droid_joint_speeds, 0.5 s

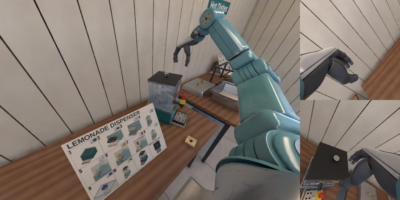R joints 110 73 -64 70 78 -89 1, 508 -570 444, 2 0 -100, 99 -12 2, 71, tips 15 4 125, 22 89 125, 4 90 126. L joints 129 75 -104 108 83 -51 23, 552 344 403, 30 -8 -95, -92 24 -31, 35, tips 15 -22 124, 21 -72 125, 4 -72 126. Torso joints 298. Base. Head -38 36. Camera 141 -54 609, 64 -50 -59, -62 -79 0

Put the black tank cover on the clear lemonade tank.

done
